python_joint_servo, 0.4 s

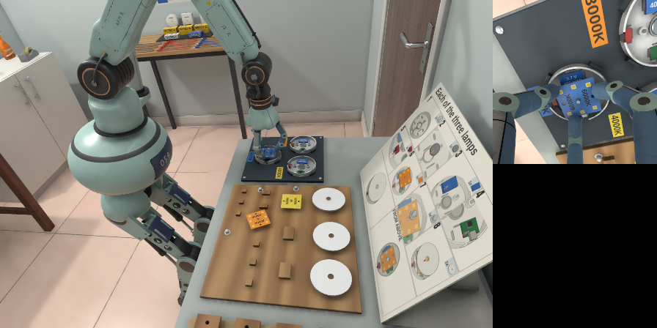R joints -1 28 117 -1 26 47, 409 4 40, -1 -1 -100, 70 -72 0, 45, tips 0 -29 146, 27 16 146, -27 16 147. Torso joints 264. Base. Camera 596 -784 617, -25 75 -61, 97 20 -14
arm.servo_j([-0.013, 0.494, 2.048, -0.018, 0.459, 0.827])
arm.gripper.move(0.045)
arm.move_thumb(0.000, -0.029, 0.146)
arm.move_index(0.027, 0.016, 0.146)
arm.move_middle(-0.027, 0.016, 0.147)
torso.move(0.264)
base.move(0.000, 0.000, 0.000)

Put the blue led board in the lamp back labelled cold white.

arm.servo_j([-0.015, 0.508, 2.049, -0.019, 0.444, 0.829])
arm.gripper.move(0.030)
arm.move_thumb(0.000, -0.014, 0.141)
arm.move_index(0.009, 0.005, 0.138)
arm.move_middle(-0.008, 0.005, 0.139)
